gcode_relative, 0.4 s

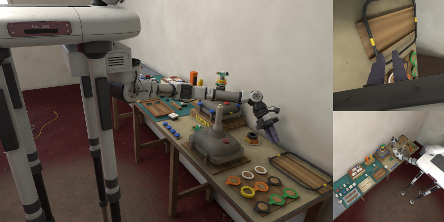R 878 -257 875, -1 -74 -68, 1 -68 74, 15. Base. Camera -27 -864 1470, 42 80 -43, 89 -46 2

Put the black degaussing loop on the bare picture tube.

G91 G1 X16.0 Y-15.3 Z-23.2 A-2.4 B0.2 C0.1 S14.9
